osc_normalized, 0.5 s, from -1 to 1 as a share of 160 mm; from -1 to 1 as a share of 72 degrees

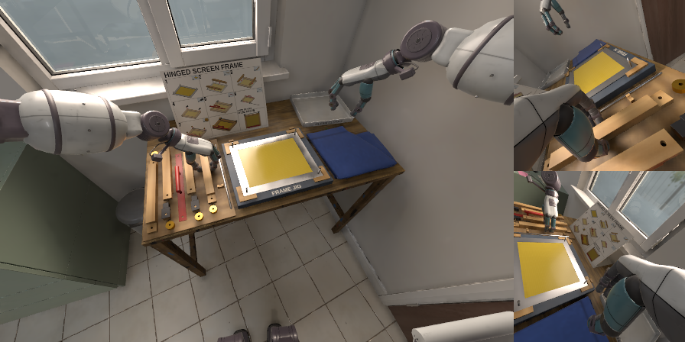R 728 -400 224, -1 0 -100, 68 74 -1, 50, tips 22 23 153, 30 93 155, 6 93 154. L 679 130 30, 0 -1 -100, -16 99 -1, 31, tips 22 -31 154, 30 -82 155, 6 -84 154. Base. Head -8 54. Camera 186 -10 640, 59 -8 -80, -13 -99 0

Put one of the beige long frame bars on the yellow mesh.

[0.000, 0.000, 0.000, 0.000, 0.000, 0.000, 0.16, 0.000, 0.000, 0.000, 0.000, 0.000, 0.000, 0.000, 0.000, 0.000, 0.000, 0.000, 0.000, 0.000, 0.000, 0.000, 0.78, 0.000, -0.001, -0.006, 0.000, 0.026, -0.004, 0.000, 0.037, 0.001, 0.000, 0.000, 0.000, 0.000, 0.000]
